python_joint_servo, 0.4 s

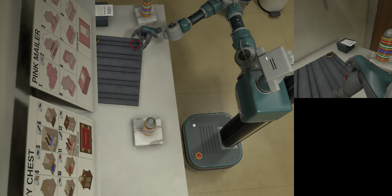R joints 55 90 -67 118 32 -51 132, 545 -405 107, 62 31 -72, 45 -90 0, 51, tips 15 1 125, 15 92 126, 6 43 74, -10 40 66, -21 39 59. Torso joints 622. Base. Camera 687 458 1514, -11 -36 -93, -99 10 8
arm.servo_j([0.961, 1.570, -1.165, 2.055, 0.550, -0.888, 2.297])
arm.gripper.move(0.051)
arm.move_thumb(0.015, 0.001, 0.125)
arm.move_index(0.015, 0.092, 0.126)
arm.move_middle(0.006, 0.043, 0.074)
arm.move_ring(-0.010, 0.040, 0.066)
arm.move_little(-0.021, 0.039, 0.059)
torso.move(0.622)
base.move(0.000, 0.000, 0.000)

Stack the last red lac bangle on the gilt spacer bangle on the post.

arm.servo_j([0.882, 1.541, -1.217, 1.940, 0.410, -0.837, 2.435])
